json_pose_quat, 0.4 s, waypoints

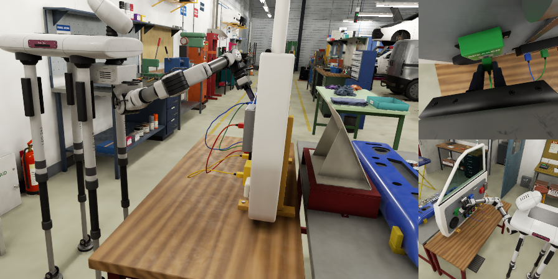R 822 117 301, 51 -2 -86, -3 -100 1, 19. Base. Camera 911 -1401 546, -18 94 -28, 98 20 4
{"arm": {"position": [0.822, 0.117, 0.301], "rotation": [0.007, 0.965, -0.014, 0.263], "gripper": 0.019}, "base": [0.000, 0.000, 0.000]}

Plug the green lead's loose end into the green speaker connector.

{"arm": {"position": [0.838, 0.117, 0.300], "rotation": [0.005, 0.962, -0.013, 0.272], "gripper": 0.000}}
